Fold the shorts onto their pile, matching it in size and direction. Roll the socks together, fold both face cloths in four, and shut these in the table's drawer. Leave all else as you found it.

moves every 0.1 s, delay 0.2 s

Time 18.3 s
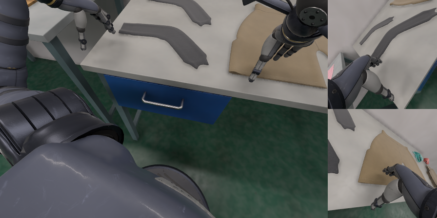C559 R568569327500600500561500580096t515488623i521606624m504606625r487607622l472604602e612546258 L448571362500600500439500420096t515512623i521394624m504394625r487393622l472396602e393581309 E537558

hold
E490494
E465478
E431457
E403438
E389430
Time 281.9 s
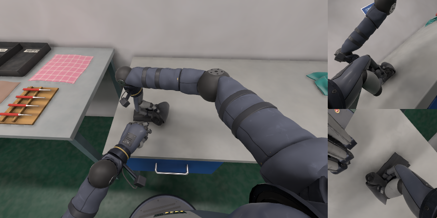C552 R493634350584554496446584502007t515537623i521559625m504558624r487555622l473557610e538571327 L487627320530577557465564432000t521456580i518452625m506457575r490460566l478462560e424631212 E488552

R499500500
hold
hold
R500501501500501501500
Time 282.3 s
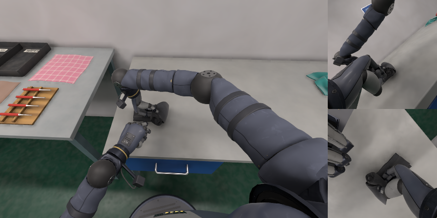C552 R492634350587550497451587502007t515537623i521559625m504558624r487555622l473557610e533572325 L486627320530577557464564432000t521456580i518452625m506457575r490460566l478462560e423631212 E488552

R499502503500501502500
R498502504
R498501503500500501500
R499501501 L500500500
hold
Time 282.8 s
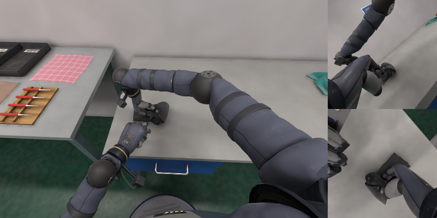C552 R491635351586551496449586502007t515537623i521559625m504558624r487555622l473557610e533572325 L486627320530577557464564432000t521456580i518452625m506457575r490460566l478462560e423631212 E488552

hold
hold
R500499501500500501500
R500498501501500502500t501504498i500499499m500501500r500504500l499504500
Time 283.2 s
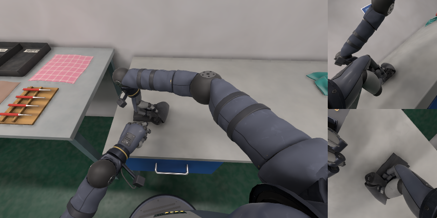C552 R491635351586552496448586502007t515537623i521559625m504558624r487555622l473557610e533572325 L486627320530577557464564432000t521456580i518452625m506457575r490460566l478462560e423631212 E488552

R500495500501500503500t500493501i500507501m500509501r500512500l500508500
R499493500500500504500t500485501i500513501m500514501r500517500l500516500
R496494500500500506500t500484501i500513500m500513500r501513500l500512500
R494496500500500507500i500508500m500507500r501508500l500510500
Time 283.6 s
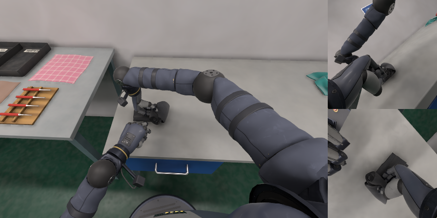C552 R491634351584555497445584503015t515533624i521563625m504564625r487563622l472563610e535572326 L486627320530577557464564432000t521456580i518452625m506457575r490460566l478462560e423631212 E488552

R492498500500500507500t500496500i500503500e505496502
R490499500501500508500
R490499500501501509500i500499500
R490500500500501510500
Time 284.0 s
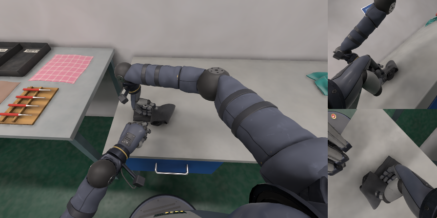C552 R488633351577563497437577503039t515520624i521574625m504573625r488574622l472575610e538571327 L486627320530577557464564432000t521456580i518452625m506457575r490460566l478462560e423631212 E488552

R489499501500500510500
R489498501500500511500
R490494501501500512500
R491490500501500513500
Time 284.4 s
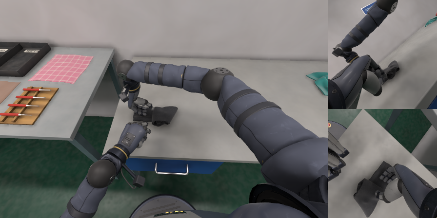C552 R482633352567574497426567504038t515520624i521573625m504574625r488574622l472575610e541571327 L486627320530577557464564432000t521456580i518452625m506457575r490460566l478462560e423631212 E488552

R494485500501500515500
R498480500500500516500
R503476500500500516500
R505477499500500514500
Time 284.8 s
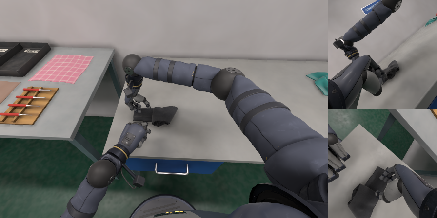C552 R478629352552585498415552504038t515520624i521573625m504574625r488574622l472575610e548572328 L486627320530577557464564432000t521456580i518452625m506457575r490460566l478462560e423631212 E488552

R504486499500500508500
R501495500500500503500
hold
hold
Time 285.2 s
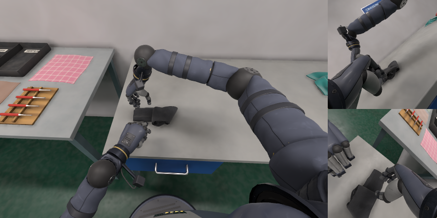C552 R479620352534594499406534505038t515520624i521573625m504574625r488574622l472575610e559572329 L486627320530577557464564432000t521456580i518452625m506457575r490460566l478462560e423631212 E488552

R503498499500500503500t500496500i500505500m500504500r500504500l500505499
R507496499500500506500t500487500i500513500m500513500r500512500l500513499
R512493500500501510500t500480500i500520500m500520500r500517500l501517498e528502496
R514492499501501513500t500482500i500518500m500518500r500518500l501514498
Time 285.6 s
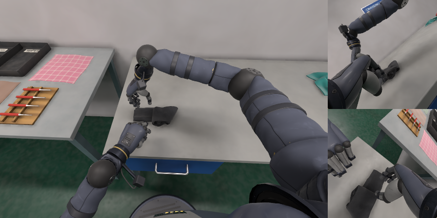C552 R479620352532595499405532505040t515519624i521574625m504574625r488575622l472576610e562572328 L486627320530577557464564432000t521456580i518452625m506457575r490460566l478462560e423631212 E488552

R515494499501500514500
R514496499500500514500r500505499l500504498
R513498499500501514500
R513499500501501514500
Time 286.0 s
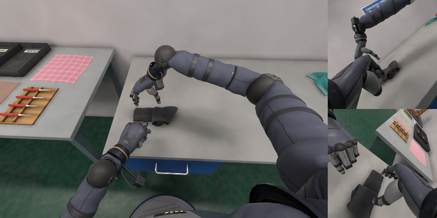C552 R484617351514599500401514505082t515499624i521596626m504595626r488596622l473594607e575575326 L486627320530577557464564432000t521456580i518452625m506457575r490460566l478462560e423631212 E488552

R513501499501501514500
R513502499500501514500
R513503499500500514500
R513503500501500514500
